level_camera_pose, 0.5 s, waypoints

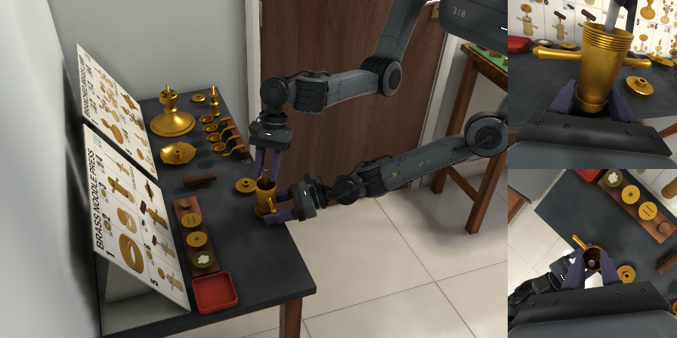R 14 806 938, -13 92 -36, -94 0 33, 30. L 17 932 937, -96 26 -7, -8 0 100, 59. Base. Camera 1750, -1 64 76, 100 2 0
R503702485487592464406500533030 L504733484404526493492500600059 B500500500

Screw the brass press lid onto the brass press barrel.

R504689492488593466401489504070 L504733484404526492492500600050
